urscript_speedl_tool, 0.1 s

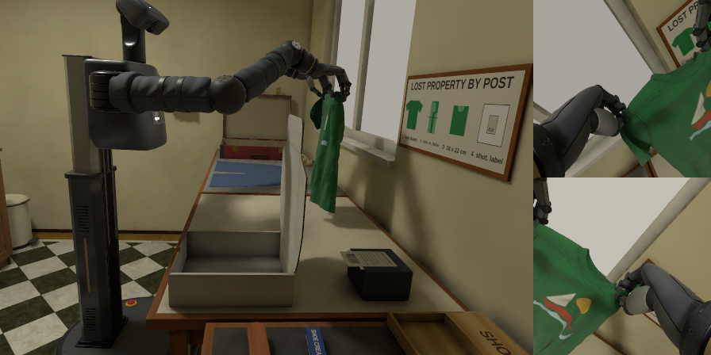R 239 -2 1170, 44 89 12, 86 -46 21, 0, tips 18 44 122, 22 60 126, 3 58 126, -12 52 122, -27 53 109. L 224 -3 1394, 46 89 -5, -88 46 10, 0, tips 16 -46 122, 22 -59 126, 4 -56 124, -12 -51 121, -28 -53 110. Base. Camera 442, 1 23 97, 100 -5 0

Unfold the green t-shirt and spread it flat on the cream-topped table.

speedl(in_tool([-0.011, 0.024, 0.015, 0.00, 0.00, 0.00]), a=5) # right
rq_move(254) # right
set_thumb([0.000, 0.000, 0.000]) # right
set_index([0.000, 0.000, 0.000]) # right
set_middle([0.000, 0.000, 0.000]) # right
set_ring([0.000, 0.000, 0.000]) # right
set_little([0.000, 0.000, 0.000]) # right
speedl(in_tool([-0.011, -0.030, 0.008, 0.14, 0.04, -0.01]), a=5) # left
rq_move(255) # left
set_thumb([0.000, 0.000, 0.000]) # left
set_index([0.000, 0.000, 0.000]) # left
set_middle([0.000, 0.000, 0.000]) # left
set_ring([0.000, 0.000, 0.000]) # left
set_little([0.000, 0.000, 0.000]) # left
set_base([0.000, 0.000, 0.00])
